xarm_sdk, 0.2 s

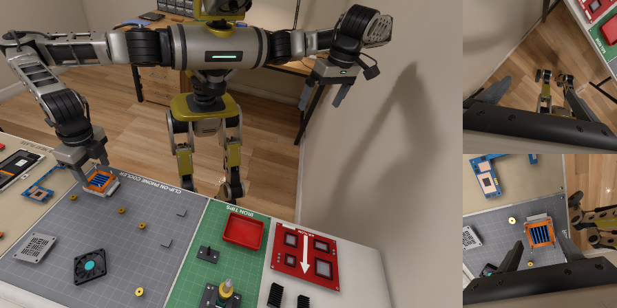R 274 -397 72, 1 0 -100, -83 56 0, 69. L 318 231 260, 0 0 -100, -1 -100 0, 110. Base. Camera 741 -228 571, -64 31 -70, 32 94 13
right.set_servo_cartesian([273.6, -396.7, 71.6, -179.8, 0.3, -123.7])
right.set_gripper_position(532)
left.set_servo_cartesian([318.5, 231.0, 260.5, 179.9, 0.0, -0.4])
left.set_gripper_position(850)
base.move(0.0, 0.0, 0.0)

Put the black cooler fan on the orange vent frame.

right.set_servo_cartesian([301.9, -397.4, 98.5, -180.1, -0.1, -118.6])
right.set_gripper_position(567)
base.move(-0.1, 0.0, 0.0)
